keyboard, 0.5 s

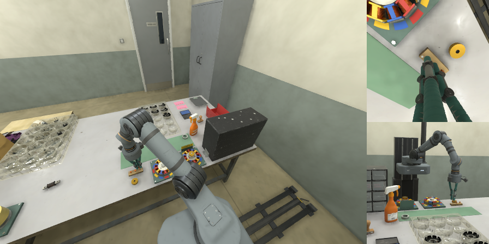R -304 765 447, 0 100 0, 37 0 -93, 11. Base. Camera 821, 0 64 77, 100 0 0

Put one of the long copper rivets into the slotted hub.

> d87 r28 s1 x11
